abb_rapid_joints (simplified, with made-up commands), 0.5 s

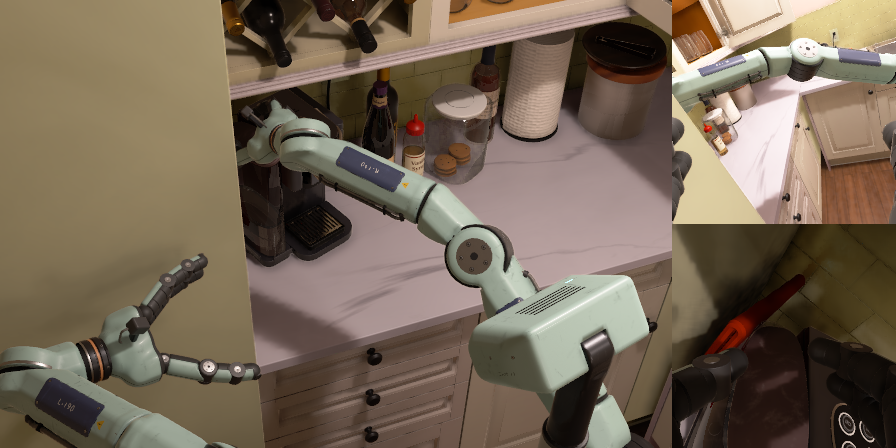R joints -19 61 29 38 114 -54 -62, 941 56 333, 87 9 -48, 33 -83 44, 56, tips 0 -41 177, 15 28 176, -15 47 179. L joints 3 -6 -30 102 6 130 -85, 398 287 450, 17 -97 -19, -95 -11 -30, 152, tips 0 92 177, 15 -91 178, -15 -91 178. Torso joints 505. Camera -493 481 1493, 67 -28 -69, -39 -92 0
T_ROB_R: MoveAbsJ [-18.6,61.2,29.4,38.2,114.3,-53.6,-61.8], v10, fine, tool0;
T_ROB_R: g_MoveTo 55.8;
T_ROB_R: Set_thumb [0.0,-40.6,176.5];
T_ROB_R: Set_index [15.2,28.0,176.0];
T_ROB_R: Set_middle [-15.2,47.3,178.8];
T_ROB_L: MoveAbsJ [2.5,-6.5,-29.5,102.4,6.1,129.9,-85.1], v10, fine, tool0;
T_ROB_L: g_MoveTo 152.3;
T_ROB_L: Set_thumb [0.0,92.1,176.5];
T_ROB_L: Set_index [15.2,-90.6,178.0];
T_ROB_L: Set_middle [-15.2,-90.6,178.0];
Set_torso [504.9];

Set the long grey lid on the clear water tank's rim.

T_ROB_R: MoveAbsJ [-12.8,57.8,31.3,42.7,114.0,-47.2,-64.0], v100, fine, tool0;
T_ROB_R: g_MoveTo 79.4;
T_ROB_R: Set_thumb [0.0,-50.7,176.6];
T_ROB_R: Set_index [15.2,48.2,177.5];
T_ROB_R: Set_middle [-15.2,54.6,177.8];
T_ROB_L: MoveAbsJ [2.5,-6.4,-29.6,102.4,6.1,130.0,-85.2], v10, fine, tool0;
